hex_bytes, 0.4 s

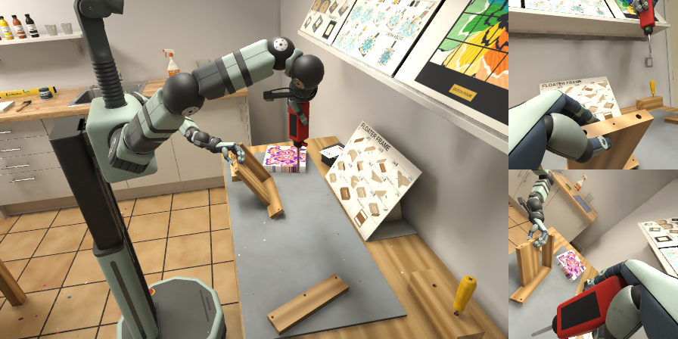R 84 343 796, -2 99 14, 0 -14 99, 25, tips -17 18 96, 18 50 103, 5 61 105, -12 61 102. L -107 617 1059, 38 55 -75, -88 45 -11, 12, tips 11 -24 104, 15 -48 105, 2 -50 105, -10 -51 102. Base. Camera 816, -3 53 85, 100 7 0

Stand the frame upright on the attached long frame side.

7FE7FC7FF800800800DF48008008008008008008008008008008008007B74FE8215D27FE527FFF800800800800800800800800800800800800800800800
